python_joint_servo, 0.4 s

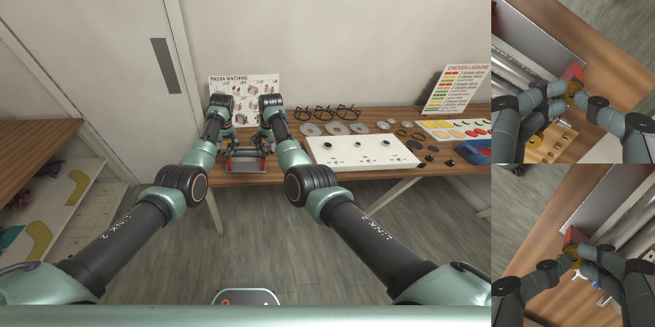R joints 60 -15 41 -8 -102 -32, 664 -83 134, 0 0 -100, 73 69 0, 6, tips 0 -10 142, 12 12 146, -12 14 146. L joints 60 -16 41 -8 -102 -44, 663 83 133, 0 1 -100, -56 83 0, 6, tips 0 9 142, 12 -14 145, -12 -13 146. Torso joints 773. Base. Head 0 49. Camera 132 0 671, 65 0 -76, 0 -100 0
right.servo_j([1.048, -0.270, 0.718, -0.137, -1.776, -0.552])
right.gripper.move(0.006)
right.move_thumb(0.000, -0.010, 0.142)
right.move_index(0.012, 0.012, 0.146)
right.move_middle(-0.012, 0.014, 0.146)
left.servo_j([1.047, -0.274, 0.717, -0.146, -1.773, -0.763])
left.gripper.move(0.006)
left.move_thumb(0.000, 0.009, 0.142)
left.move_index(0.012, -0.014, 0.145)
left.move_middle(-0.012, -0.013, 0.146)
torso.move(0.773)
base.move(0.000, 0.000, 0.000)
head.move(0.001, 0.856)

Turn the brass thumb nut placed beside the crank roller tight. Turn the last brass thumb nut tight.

right.servo_j([1.039, -0.274, 0.724, -0.146, -1.773, 0.411])
right.gripper.move(0.000)
right.move_thumb(0.000, 0.012, 0.129)
right.move_index(0.012, -0.009, 0.136)
right.move_middle(-0.012, -0.008, 0.136)
left.servo_j([1.064, -0.269, 0.679, -0.133, -1.753, -1.703])
left.gripper.move(0.000)
left.move_thumb(0.000, -0.015, 0.127)
left.move_index(0.012, 0.008, 0.135)
left.move_middle(-0.012, 0.008, 0.135)
head.move(0.002, 0.855)
